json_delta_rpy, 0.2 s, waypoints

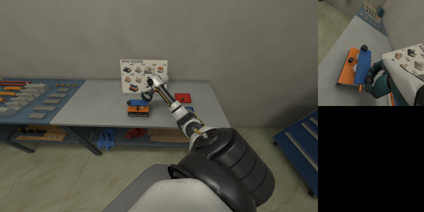R 544 -392 112, 0 0 -100, 90 43 0, 22, tips 15 29 124, 24 65 125, 6 66 124, -9 40 65, -21 39 59. Base. Head -43 47. Camera 52 -59 675, 50 -46 -73, -68 -74 0

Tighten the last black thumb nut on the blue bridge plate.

{"arm": {"position": {"x": 0.2, "y": -0.1, "z": 0.8}, "rotation": {"roll": 0.0, "pitch": -0.1, "yaw": 0.0}, "grip": 0.06, "thumb": {"thumb_x": 2.9, "thumb_y": 31.2, "thumb_z": -12.7}, "index": {"index_x": -2.1, "index_y": -14.8, "index_z": -4.7}, "middle": {"middle_x": -0.8, "middle_y": -14.8, "middle_z": -6.7}, "ring": {"ring_x": 0.0, "ring_y": 0.0, "ring_z": -2.7}, "little": {"little_x": 0.6, "little_y": 0.0, "little_z": -2.1}}, "base": {"forward": 0.2, "left": -0.1, "turn_left": 0.0}}
